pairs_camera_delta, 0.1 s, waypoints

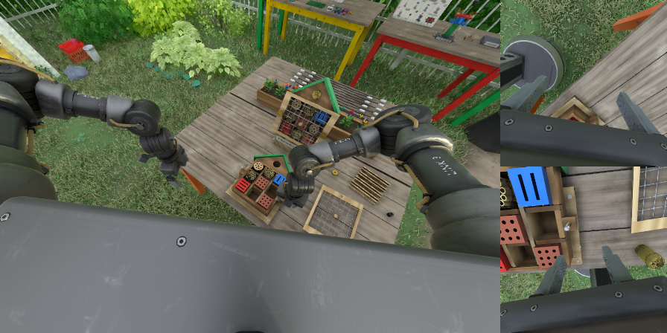R 155 150 708, 0 47 88, 88 42 -22, 57. L -281 22 691, 1 48 88, 6 -88 48, 110. Base. Camera 847, 0 -48 -88

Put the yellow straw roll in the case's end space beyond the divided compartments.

R: position x=+26 y=+44 z=-13 rotation rx=-0.3 ry=+0.1 rz=-0.1 | L: position x=+0 y=+0 z=+0 rotation rx=-0.1 ry=-0.7 rz=-0.4 | base forward=+0 left=+0 turn_left=+0.0
